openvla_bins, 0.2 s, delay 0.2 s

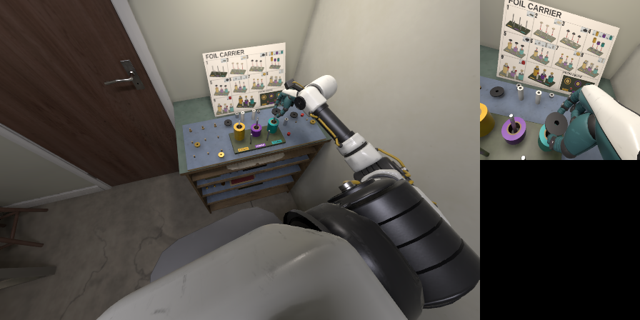R 165 -217 731, -38 51 77, -9 -85 52, 23, tips 15 21 124, 15 73 125, 7 45 63, -10 43 56, -22 42 51. Base. Camera 672, 0 -52 -86

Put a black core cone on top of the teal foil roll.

128 137 143 128 128 128 20 128 128 128 128 128 128 128 128 128 128 128 128 128 128 128 128 128 128
